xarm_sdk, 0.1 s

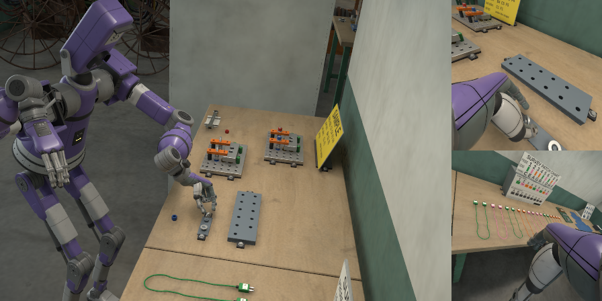R 375 -406 318, 0 0 -100, 92 -38 0, 96, tips 15 -12 123, 21 106 124, 4 106 125, -13 107 122. L 620 0 46, 54 -33 -77, -28 -94 20, 18, tips 15 -24 124, 15 -70 125, 6 -43 75, -10 -41 66. Base. Camera 1193 -1091 954, -38 79 -48, 88 47 7
right.set_servo_cartesian([375.0, -406.4, 318.3, 180.0, -0.2, 67.5])
right.set_gripper_position(850)
right.move_thumb(15.0, -12.1, 123.1)
right.move_index(21.1, 105.7, 124.2)
right.move_middle(4.0, 106.3, 125.3)
right.move_ring(-12.5, 106.7, 121.6)
left.set_servo_cartesian([619.6, 0.0, 45.8, 165.3, -37.1, -7.7])
left.set_gripper_position(161)
left.move_thumb(14.9, -23.6, 124.0)
left.move_index(15.4, -70.2, 125.5)
left.move_middle(6.4, -43.3, 74.6)
left.move_ring(-10.0, -40.5, 66.0)
base.move(0.0, 0.0, 0.0)

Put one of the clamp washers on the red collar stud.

right.set_servo_cartesian([374.9, -406.3, 318.4, 180.0, -0.3, 67.5])
right.move_thumb(14.9, -12.0, 123.1)
left.set_servo_cartesian([619.6, -0.1, 45.4, 165.3, -37.1, -8.1])
left.move_thumb(15.0, -23.6, 123.9)
left.move_index(15.3, -70.6, 125.6)
left.move_middle(6.3, -44.2, 74.4)
left.move_ring(-9.9, -40.4, 66.3)
base.move(0.0, 0.1, 0.0)
